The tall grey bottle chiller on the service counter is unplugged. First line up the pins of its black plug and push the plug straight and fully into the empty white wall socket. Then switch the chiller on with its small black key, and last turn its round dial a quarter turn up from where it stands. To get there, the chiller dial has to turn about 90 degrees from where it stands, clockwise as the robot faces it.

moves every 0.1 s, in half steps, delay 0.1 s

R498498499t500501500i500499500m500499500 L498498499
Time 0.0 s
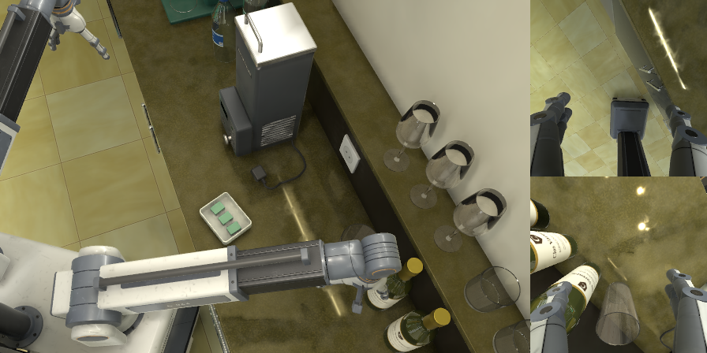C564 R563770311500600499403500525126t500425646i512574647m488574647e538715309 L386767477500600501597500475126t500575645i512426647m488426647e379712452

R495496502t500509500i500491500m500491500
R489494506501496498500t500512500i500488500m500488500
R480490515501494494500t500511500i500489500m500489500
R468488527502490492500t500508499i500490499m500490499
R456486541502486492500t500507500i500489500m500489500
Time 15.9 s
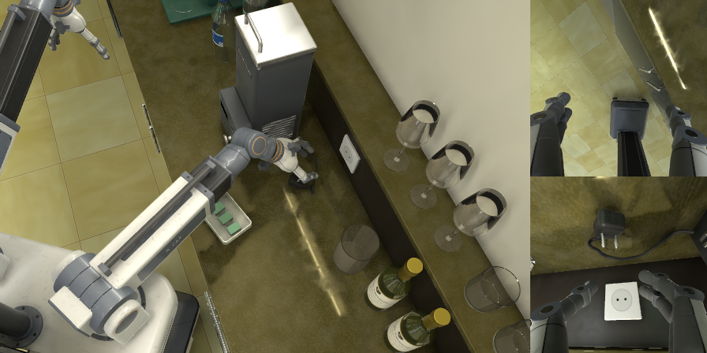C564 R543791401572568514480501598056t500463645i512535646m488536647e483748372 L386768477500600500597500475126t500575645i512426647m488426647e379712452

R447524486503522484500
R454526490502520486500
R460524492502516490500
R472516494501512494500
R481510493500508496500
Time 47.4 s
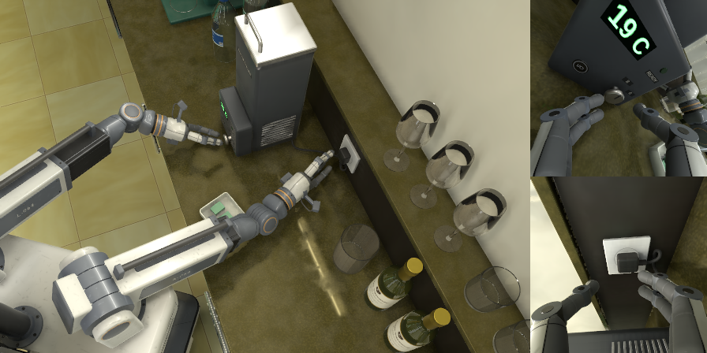C564 R556786400572501570498600500054t500464645i512534646m488535646e492775345 L481802425593537496525431432038t500527645i512473646m488473646e409773409

L522508506
L522506506
L515504505
L510502502
hold
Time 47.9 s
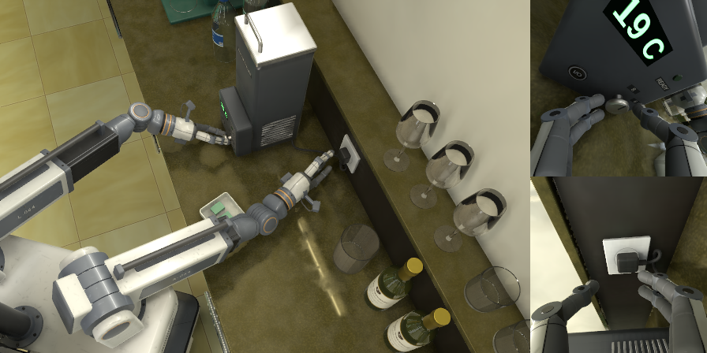C564 R556786400572501570498600500054t500464645i512534646m488535646e492775345 L486805427593537496525431432038t500528646i512473646m488473646e413775411

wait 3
L500496500t500496500i500504500m500504500
L502496501t500495500m500505500
Lt500495500
Lt500495500i500504500m500505500
Lt500499500i500504500m500505500
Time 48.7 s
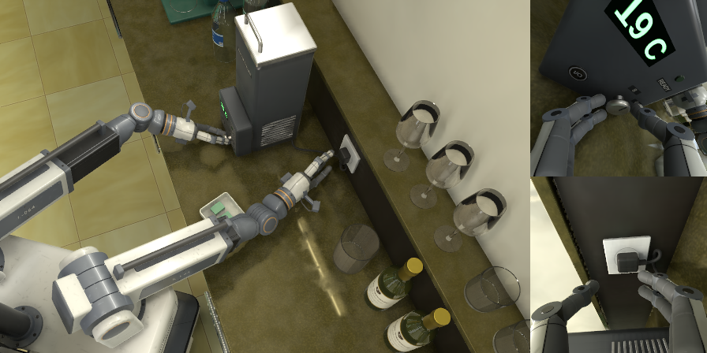C564 R556786400572501570498600500054t500464645i512534646m488535646e492775345 L486805427593537496525431433031t500524646i512475646m488477646e413775410

Li500504500m500505500
Li500504500m500505500
Li500504501m500499500
L501498498504500500500m500499500
L502496496508500502500i500505501
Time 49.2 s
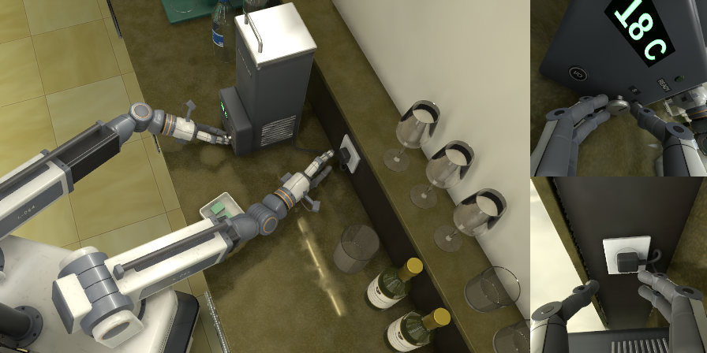C564 R556786400572501570498600500054t500464645i512534646m488535646e492775345 L486805427593538497525431432028t500524646i512478647m488480647e413775410

L504496497515500505500i500506500
L504496497523500508500t500495499i500505499m500504499
L504496497531500510500t500486495i500511496m500511497
L504496497536502512500t500478491i500517493m500517494
L504498497540502514500t500477489i500519492m500517493
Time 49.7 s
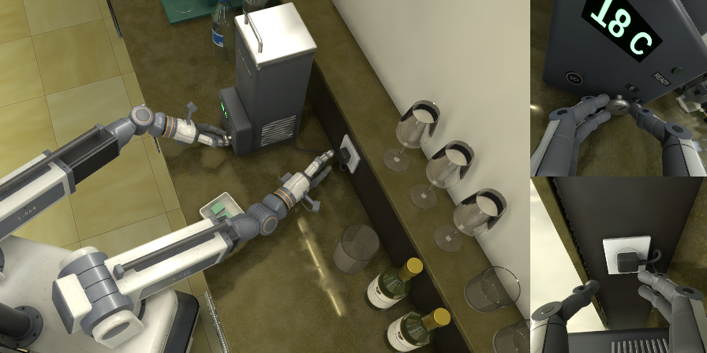C564 R556786400572501570498600500054t500464645i512534646m488535646e492775345 L486804427589546507531453417022t500521645i512481646m488483646e415771405

L504498497540500514500t500477490i500519493m500517493
L504498497538500513500m500516494
L502498496538500513500
L502498496540500514500
L504498497540500514500
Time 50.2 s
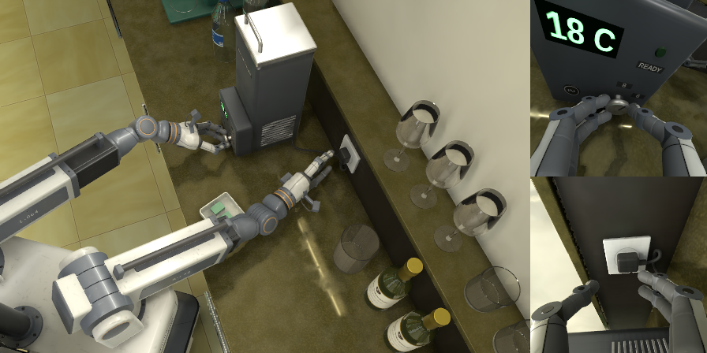C564 R556786400572501570498600500054t500464645i512534646m488535646e492775345 L486804426583551524534488407021t500520644i512481646m488483646e417768396

L504500497538500513500
L502500496538500513500
L502500496539500516500
L501502498539500516500
L501502498538500513500
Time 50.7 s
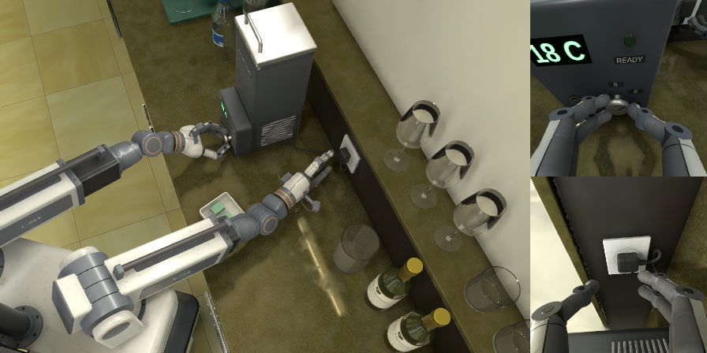C564 R556786400572501570498600500054t500464645i512534646m488535646e492775345 L486805426576550541534524409021t500520644i512481646m488483646e420768386

L501502498538500513500
L500504500538500513500
L500504500538498513500
L500504500535498514500
L499502502532500513500
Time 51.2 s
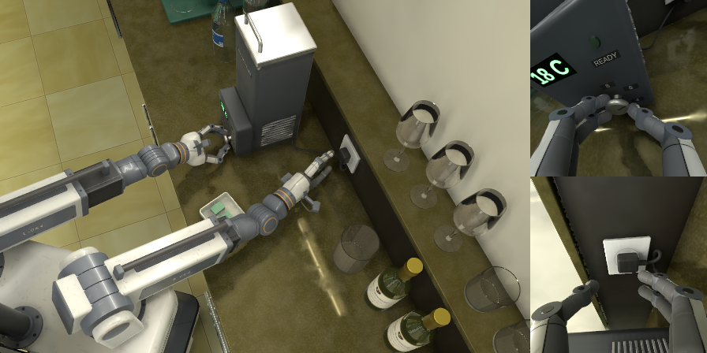C564 R556786400572501570498600500054t500464645i512534646m488535646e492775345 L486805426570544556530553421021t500520644i512480647m488483646e423771378

L499502502528500511500
L499502502529500509500
L499502502525500507500
L499502502519500507500
L500500504511500505500
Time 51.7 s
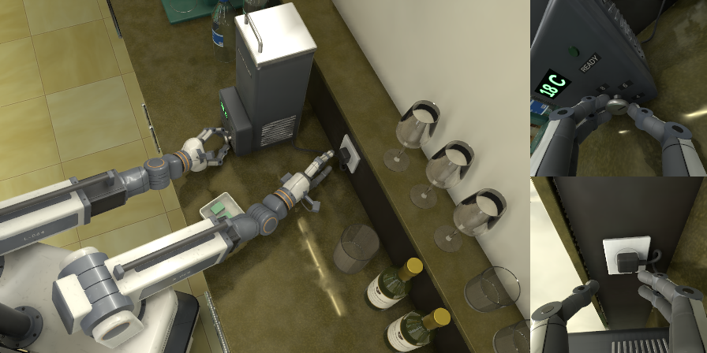C564 R556786400572501570498600500054t500464645i512534646m488535646e492775345 L486805425567536565524572435021t500520644i512480647m488483646e424775374

hold
hold
hold
L500500504504498500500
L500500504506500501500
L498500504507500503500
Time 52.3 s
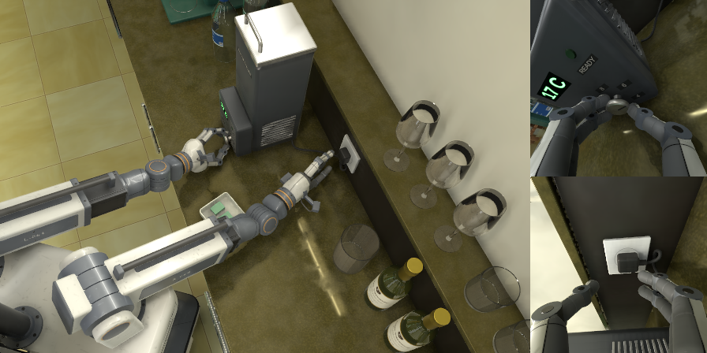C564 R556786400572501570498600500054t500464645i512534646m488535646e492775345 L486805425567535566523574437021t500520644i512480647m488483646e425776373

L498500504507500503500
L500500504508498502500
L500500504506500501500
hold
L500498504502500501500
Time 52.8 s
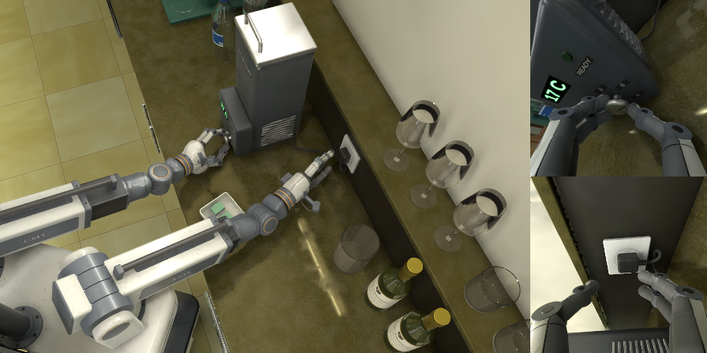C564 R556786400572501570498600500054t500464645i512534646m488535646e492775345 L486805425567532567521578441021t500520644i512480647m488483646e425777372

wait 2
Lt500484494i500515495m500512496
Lt500494499i500505499m500504499
Lt500501500i500499500m500499500
Lt500502500i500498500m500498500
L500500504t500503500i500496500m500497500
Lt500504500i500495500m500496500
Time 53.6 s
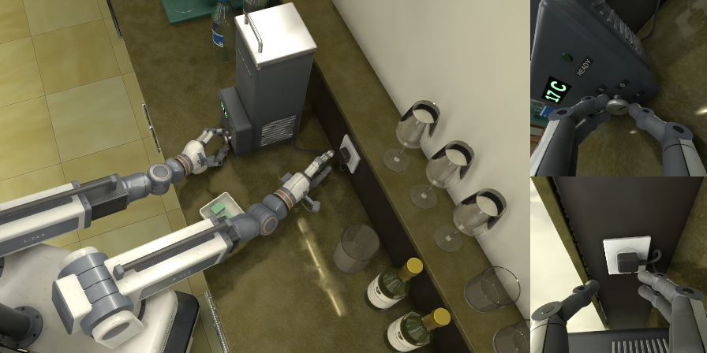C564 R556786400572501570498600500054t500464645i512534646m488535646e492775345 L486805425567532567521578441026t500523645i512479646m488481646e425777372

Lt500508500i500490500m500490500
Li500489500
Lt500504500i500489501
Li500491501
hold
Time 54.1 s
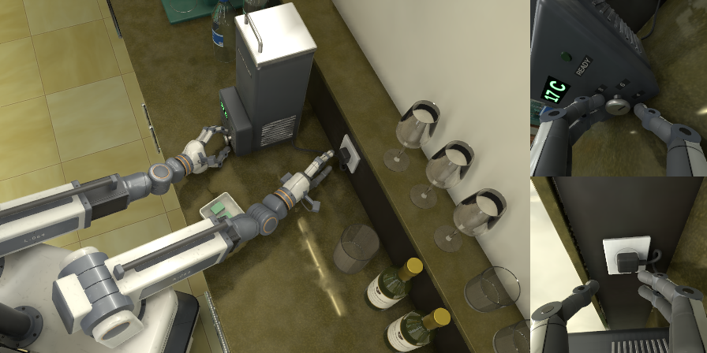C564 R556786400572501570498600500054t500464645i512534646m488535646e492775345 L487805426566532567521578441042t500530645i512471646m488472646e425777372

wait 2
Li500496502
hold
Li500497502
L499498502
L496498500i500497501
L490496498i500498501
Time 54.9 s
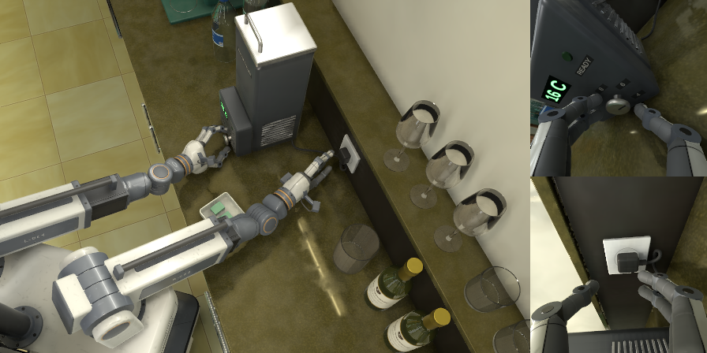C564 R556786400572501570498600500054t500464645i512534646m488535646e492775345 L486805426566532568522578442043t500530645i512469647m488471646e425777372

L480494495
L473490492i500503499
L466480488
L462472487i500503499
L461468484
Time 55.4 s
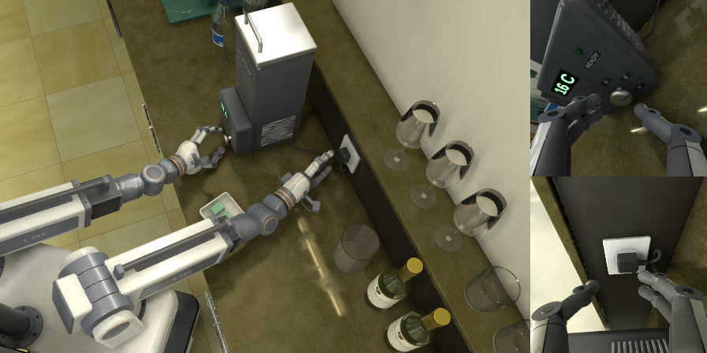C564 R556786400572501570498600500054t500464645i512534646m488535646e492775345 L479802423566532568521578442043t500530645i512470647m488471646e418774370

L465468486
L474474490i500501500
L485484495
L492490498
hold
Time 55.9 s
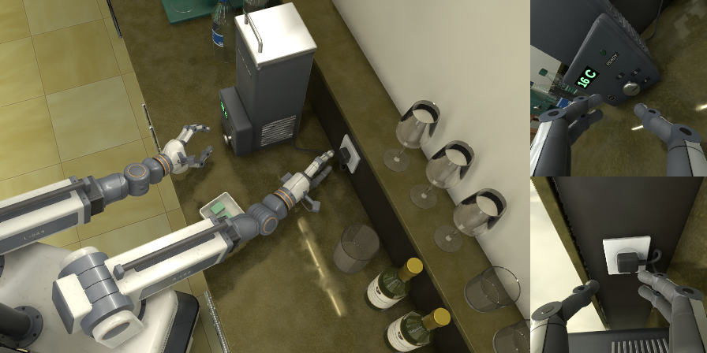C564 R556786400572501570498600500054t500464645i512534646m488535646e492775345 L474797421566532567521578441042t500530645i512471647m488471646e412769367

hold
hold
hold
hold
hold
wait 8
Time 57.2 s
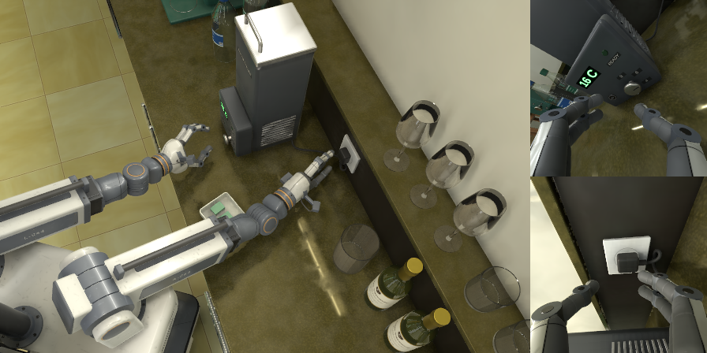C564 R556786400572501570498600500054t500464645i512534646m488535646e492775345 L474797421566532568521578442042t500530645i512471647m488471646e412769367

hold
hold
hold
hold
hold
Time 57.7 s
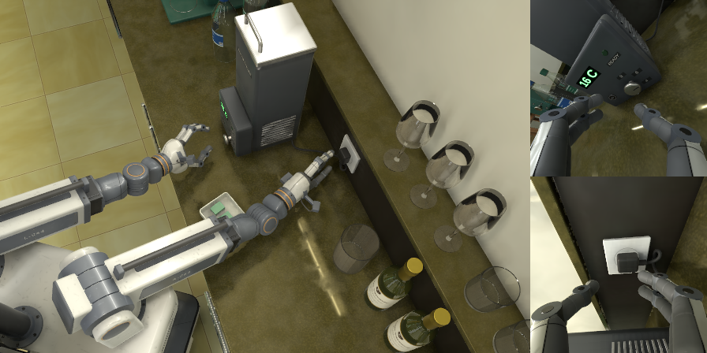C564 R556786400572501570498600500054t500464645i512534646m488535646e492775345 L474797421566532568521578442042t500530645i512471647m488471646e412769367

done
